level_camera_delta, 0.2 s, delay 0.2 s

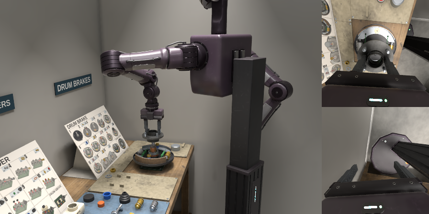R 447 775 1500, 1 100 1, 3 1 -100, 110. L -51 466 1380, 0 100 0, 97 0 -25, 55. Base. Camera 1502, 0 24 97, 100 2 0

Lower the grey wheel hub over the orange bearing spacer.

R500500501 L500520498500500500490 B500500500
